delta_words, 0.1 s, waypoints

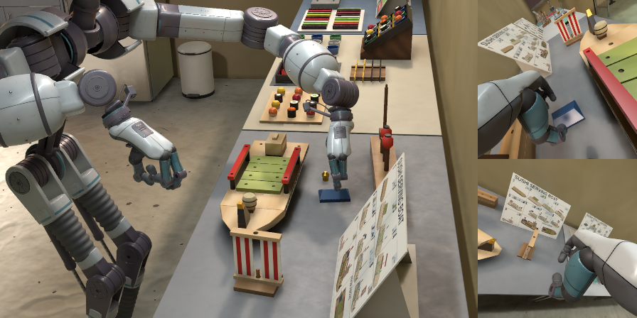R -220 718 1311, 1 100 -1, 85 -1 -53, 16, tips 24 32 133, 26 84 135, 9 54 93. L 226 942 1713, 0 100 0, 3 0 100, 41, tips 21 -15 147, 22 -100 148, 9 -54 93. Base. Camera 1000, -3 45 89, 100 6 0

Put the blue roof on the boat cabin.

R right 1 tipaway 0 open 1t500500500i500500500m500500499 L left 1 down 25 near 1 cw 1 close 1t500500500i500499500m500500500 B500500500
